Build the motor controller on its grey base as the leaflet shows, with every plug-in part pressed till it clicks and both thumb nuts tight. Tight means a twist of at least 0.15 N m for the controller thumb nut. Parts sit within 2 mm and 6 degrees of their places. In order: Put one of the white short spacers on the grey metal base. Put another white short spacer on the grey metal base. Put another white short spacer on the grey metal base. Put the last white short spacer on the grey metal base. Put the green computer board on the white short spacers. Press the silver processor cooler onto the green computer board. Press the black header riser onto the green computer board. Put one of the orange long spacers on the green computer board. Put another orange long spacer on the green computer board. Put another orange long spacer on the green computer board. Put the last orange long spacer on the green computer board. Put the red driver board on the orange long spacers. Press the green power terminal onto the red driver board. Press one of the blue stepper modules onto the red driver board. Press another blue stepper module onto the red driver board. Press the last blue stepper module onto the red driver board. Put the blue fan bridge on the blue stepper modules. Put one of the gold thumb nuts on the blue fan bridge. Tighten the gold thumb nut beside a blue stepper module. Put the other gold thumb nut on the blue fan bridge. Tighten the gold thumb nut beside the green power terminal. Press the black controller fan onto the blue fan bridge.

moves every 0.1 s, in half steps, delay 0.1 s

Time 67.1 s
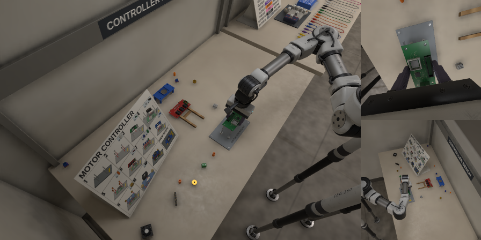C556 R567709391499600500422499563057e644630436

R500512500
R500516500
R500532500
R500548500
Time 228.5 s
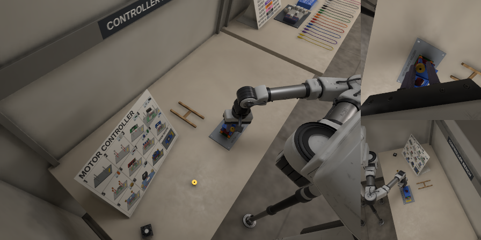C556 R562709379499600501401500486028e652633371

R500500500500390500500e500488500
R500500500500398500500
R500500500500436500500
R500500500500476500500
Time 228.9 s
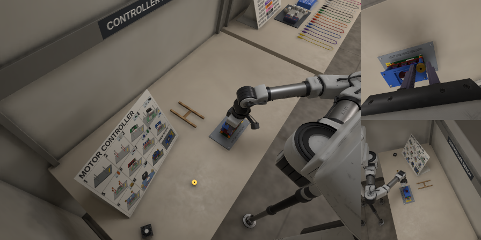C556 R562709379499600501439500421028e651629371

hold
R500500500500500500472
hold
hold
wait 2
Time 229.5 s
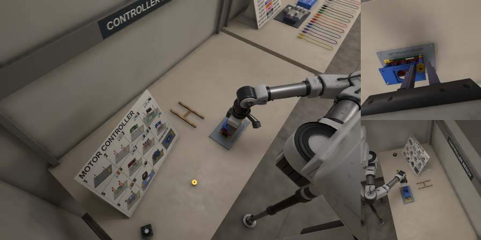C556 R562709379499600501442500418022e651629371

hold
R500500500500508500500
R500500500500548500500
R500500500500588500500e504512499
